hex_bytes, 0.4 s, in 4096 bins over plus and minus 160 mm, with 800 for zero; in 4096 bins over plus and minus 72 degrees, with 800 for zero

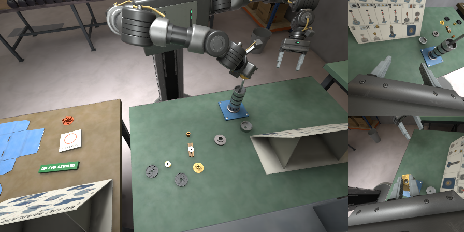R 284 507 585, 55 71 44, 63 0 -78, 16. L 526 575 687, -22 71 -67, -95 0 31, 76. Base. Camera 790, -4 81 58, 100 5 0

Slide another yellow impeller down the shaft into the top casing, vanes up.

7F77DF87E8108087EDFF28008008008008008004EA800800800
